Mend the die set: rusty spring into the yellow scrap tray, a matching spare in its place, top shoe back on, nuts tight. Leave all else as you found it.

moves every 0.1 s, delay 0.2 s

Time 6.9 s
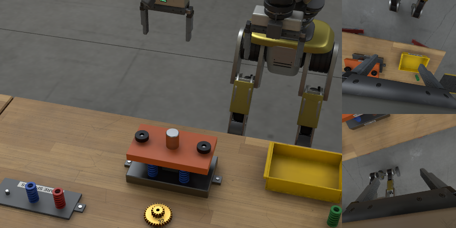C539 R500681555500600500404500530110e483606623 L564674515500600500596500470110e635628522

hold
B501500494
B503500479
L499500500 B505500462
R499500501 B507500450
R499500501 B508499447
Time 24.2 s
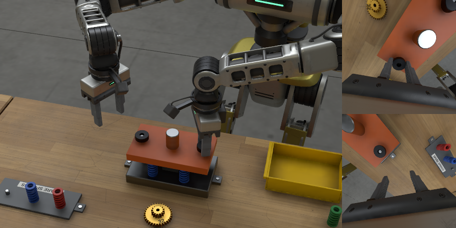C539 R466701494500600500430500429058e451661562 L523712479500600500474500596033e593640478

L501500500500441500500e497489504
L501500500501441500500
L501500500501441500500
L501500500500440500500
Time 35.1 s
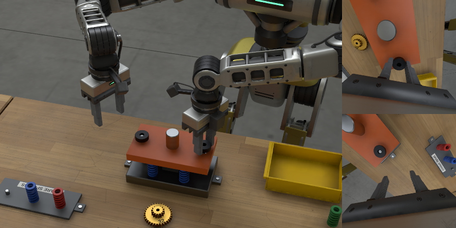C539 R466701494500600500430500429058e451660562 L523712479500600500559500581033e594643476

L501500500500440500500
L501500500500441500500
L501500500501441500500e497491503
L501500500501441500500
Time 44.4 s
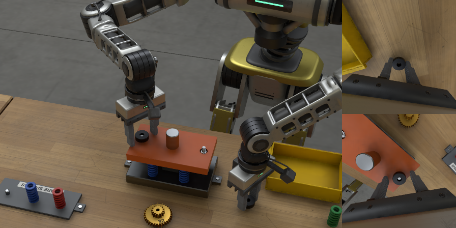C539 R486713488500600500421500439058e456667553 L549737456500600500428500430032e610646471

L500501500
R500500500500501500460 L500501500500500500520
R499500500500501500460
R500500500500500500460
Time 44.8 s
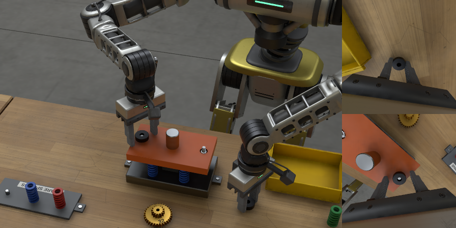C539 R486713488500600500421500439058e456667553 L549737456500600500428500430032e610646471

R500500501500499500467
hold
R500500500500485500500 L500493500
R500500500500462500500 L500482500
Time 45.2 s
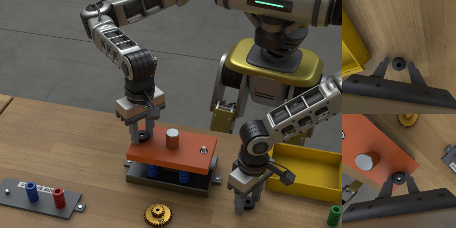C539 R485713488500600500421500439033e456667553 L549738456500600500428500430052e610647471

R500500500500447500500 L500471500
R500500500500443500500 L499465501501501500500
R500500500500443500500 L498461504501506500500
R500500500500443500500 L497460508500514500505
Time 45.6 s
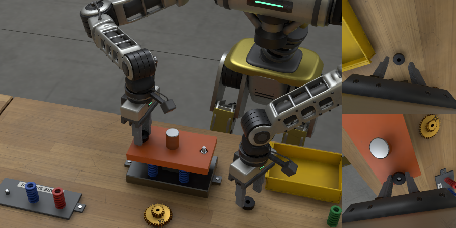C539 R485713488500600500478500402033e455667553 L549726456500600500428500431052e612640472

R500500499500444500500 L495460514500525500500
R500500499500444500500e499495501 L493461521500536500505
R500500499500443500500 L492465525500543500500
R500500499500443500500 L491468526500545500500
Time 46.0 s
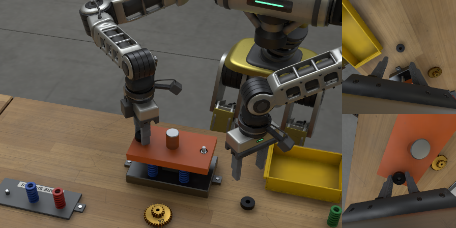C539 R485713489500600500551500414033e455666553 L547711461500600500411500454062e614634473

R500500498500444500500 L492474523500540499500
R500500498500444500500 L494481517500530499500
R500500498500443500500 L497489510501518500500
R501500498500443500500 L499495503501507500500
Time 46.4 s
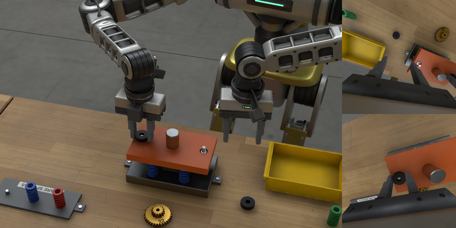C539 R485713489500600500598500482033e455664554 L544697472500600499401500515062e614628475

R501500498500443500500
R501500498500443500500
R502500498500443499500
R502500498500444499500
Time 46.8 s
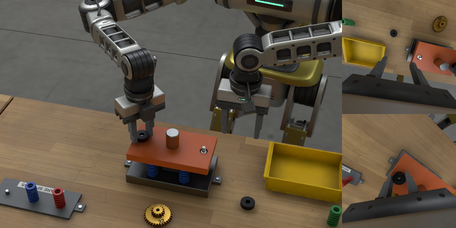C539 R485713489500600500578500563033e455663554 L543695473500600500403500525062e614627476

R502500499500444499500e500496499
R502500499500443499500
R502500499500443499500
R502500499500443499500
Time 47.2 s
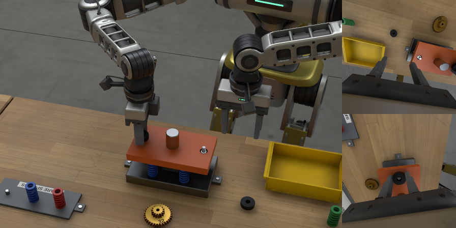C539 R485713488499600500503500600033e455662553 L543695473500600500403500525062e614627475

R502500500500443500500
R502500500500443500500
R502500500501443500500
R502500500501443500500
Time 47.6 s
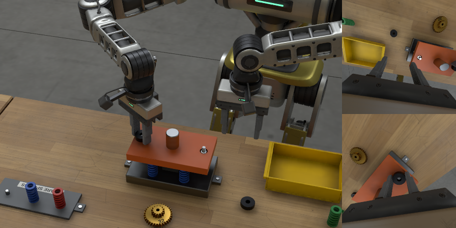C539 R485713488500600500426500567033e454661554 L543695473500600500403500525062e614627475

R502500501500444500500
R501500501500446500500e500495499
R501500501501459500500e499488500
R501500501501481500500
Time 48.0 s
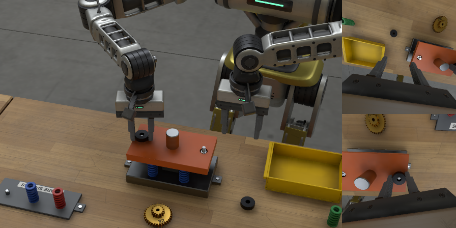C539 R485713488500600499401500489033e454661554 L543695473500600500403500525062e614627475

R500500501501495500500
hold
hold
R500500501500500500525
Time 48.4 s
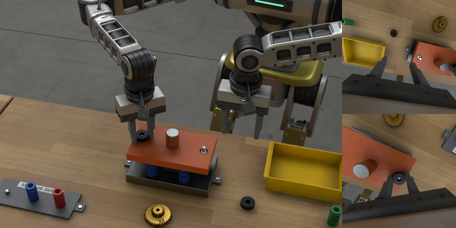C539 R485712488500600500407500462033e454658553 L543695473500600500403500525062e614627476

hold
R500500500
hold
R500500500500514500500
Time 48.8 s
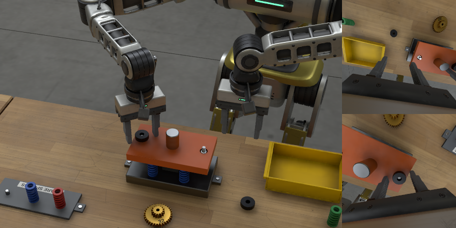C539 R485713488500600500407500462058e454658554 L543695473500600500403500525062e614627476

R500500500500538500500
R500500500500554500500
R500500500500558500500
R500500500500559500500
